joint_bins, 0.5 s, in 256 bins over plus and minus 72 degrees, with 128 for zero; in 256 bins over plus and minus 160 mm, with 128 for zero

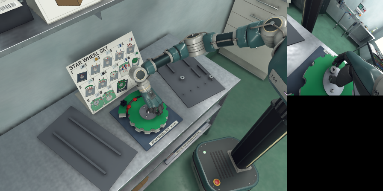R joints 49 36 -53 64 93 -93 -104, 524 -185 864, 1 1 -100, -53 85 0, 36, tips 15 21 124, 23 72 125, 6 72 125, -10 41 66, -21 38 59. Torso joints 781. Base. Camera 719 401 1812, -14 -58 -80, -98 22 1

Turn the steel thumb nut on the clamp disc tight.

128 129 128 129 128 128 129 56 128 134 128 128 122 128 128 122 128 128 128 128 128 128 128 128 128 128 128
